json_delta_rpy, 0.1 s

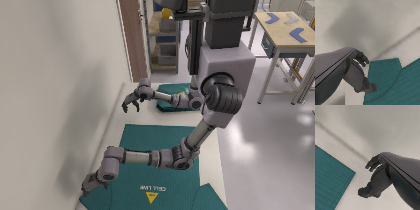R 442 -246 927, 0 0 -100, 99 -15 0, 63, tips 15 8 125, 24 86 125, 5 86 125, -14 87 122, -36 87 109. L 592 267 928, 0 0 -100, -99 17 0, 64, tips 15 -7 125, 24 -86 125, 5 -86 125, -14 -87 122, -36 -87 109. Base. Camera 278 760 1868, -1 -74 -67, -100 6 -6

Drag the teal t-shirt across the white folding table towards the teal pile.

{"right": {"position": {"x": 2.7, "y": 3.5, "z": -7.5}, "rotation": {"roll": -0.1, "pitch": 0.0, "yaw": 1.6}}, "left": {"position": {"x": 7.7, "y": 0.5, "z": -5.9}, "grip": 0.67}}
